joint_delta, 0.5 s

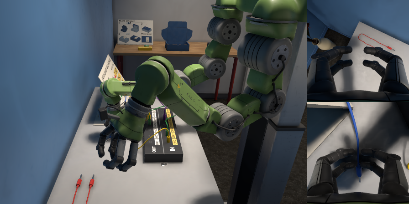R joints -10 12 42 41 39 -126 -88, 551 -140 6, -9 -11 -99, -78 63 0, 12, tips 19 -13 130, 18 14 130, -18 14 130, -18 -14 130. L joints 25 -16 79 71 48 -131 137, 528 402 259, 45 20 -87, 41 -91 0, 23, tips 18 20 130, 18 -20 130, -18 -20 131, -18 20 131. Torso joints 715. Base. Camera 452 921 678, -6 -90 -43, -100 5 3

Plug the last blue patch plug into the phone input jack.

R500500500500500500500488t500507500i500491500m500493500r500506500 L500500500500500500500501i500500500m500500500r500500500 B500500500
